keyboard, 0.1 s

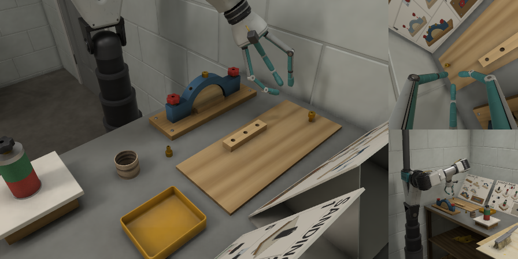R 211 406 697, 55 83 -14, -72 55 43, 31, tips 0 -22 200, 19 11 200, -19 11 200. Camera 517, -2 62 79, 100 4 0

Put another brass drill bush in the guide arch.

> d14 f6 s4 k2 q2 l2 x1
